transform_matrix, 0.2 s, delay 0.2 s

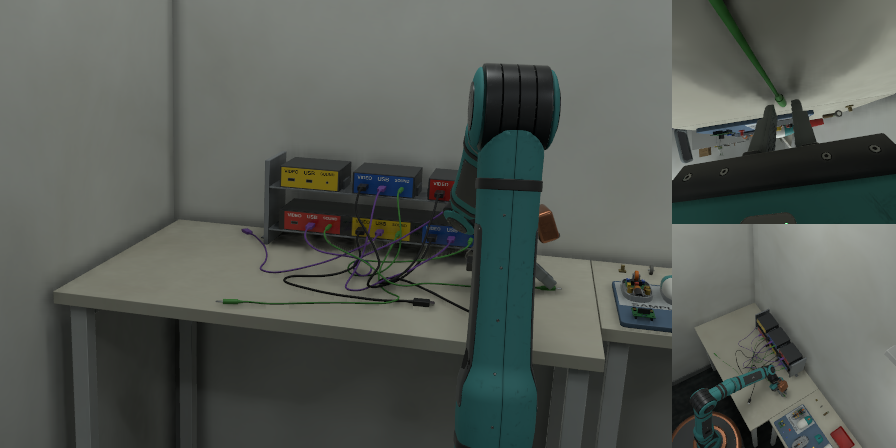R 680 -77 22, 17 -75 -64, 98 22 0, 20. Camera -1082 0 565, 95 20 -25, 21 -98 4
matrix: -0.139 0.976 0.165 0.680 0.627 0.216 -0.748 -0.077 -0.766 0.000 -0.642 0.022; gripper: 0.020

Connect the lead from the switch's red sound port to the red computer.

matrix: -0.140 0.976 0.166 0.680 0.628 0.217 -0.748 -0.078 -0.766 0.000 -0.643 0.016
